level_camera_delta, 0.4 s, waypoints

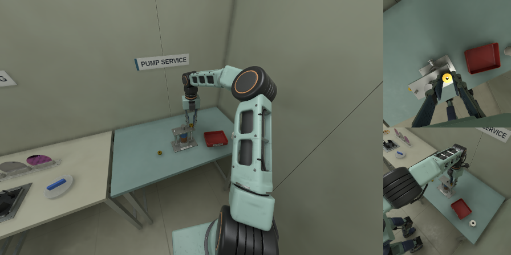R -2 516 626, 1 100 0, 99 -1 15, 26. Base. Camera 690, 0 66 75, 100 0 0

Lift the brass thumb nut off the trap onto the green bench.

R502482496500501500485 B500500500
